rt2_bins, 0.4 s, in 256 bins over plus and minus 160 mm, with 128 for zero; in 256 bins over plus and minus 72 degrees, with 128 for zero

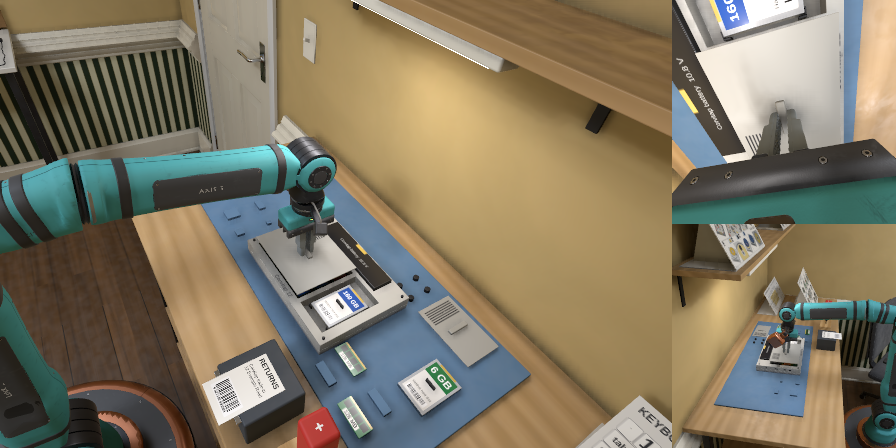R 615 -185 79, 0 0 -100, -96 27 0, 11. Base. Camera 134 -617 743, 60 44 -67, 65 -75 8

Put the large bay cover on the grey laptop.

0 130 130 121 129 125 128 255 128 128 128
